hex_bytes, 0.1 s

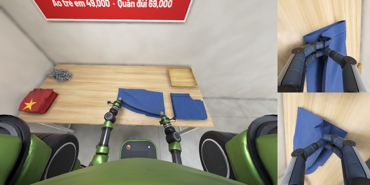R 206 802 282, 0 70 71, 38 66 -65, 0, tips 0 -5 141, 12 6 144, -12 6 144. L -185 806 421, 1 70 71, 40 -66 64, 0, tips 0 5 141, 12 -7 144, -12 -6 144. Base. Head 0 57. Camera 1650, 0 84 54, 100 0 0

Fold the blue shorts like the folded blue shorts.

800800800800800800FFF800800800800800800800800800800800800800800800FFF800800800800800800800800800800800800800800
